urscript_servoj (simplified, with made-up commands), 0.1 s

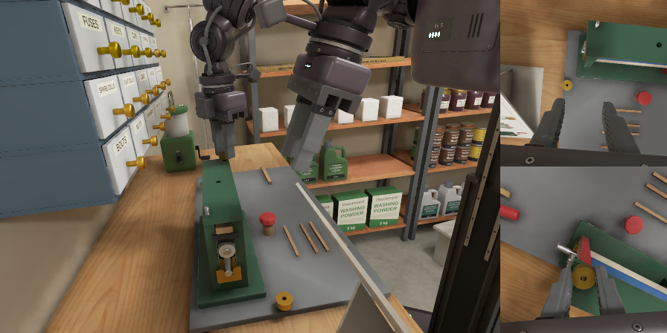R joints 112 6 -129 72 -61 32 -56, 574 -56 186, 0 0 -100, -54 84 0, 24. L joints 113 48 -107 119 -74 -4 -20, 492 167 245, 34 -4 -94, 0 -100 4, 40. Torso joints 843. Base. Camera 596 495 371, -12 -92 -38, -99 16 -7
right: servoj([1.9599, 0.0969, -2.2431, 1.2582, -1.0695, 0.5531, -0.9731])
right: rq_move(200)
left: servoj([1.9752, 0.8409, -1.8620, 2.0786, -1.2944, -0.0753, -0.3424])
left: rq_move(163)
set_torso([0.843])
set_base([0.000, 0.000, 0.0000])

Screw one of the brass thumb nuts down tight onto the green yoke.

right: servoj([1.9609, 0.0966, -2.2427, 1.2597, -1.0706, 0.5538, -0.9721])
right: rq_move(212)
left: servoj([1.9756, 0.8419, -1.8619, 2.0796, -1.2944, -0.0754, -0.3425])
set_base([0.000, 0.000, 0.0005])
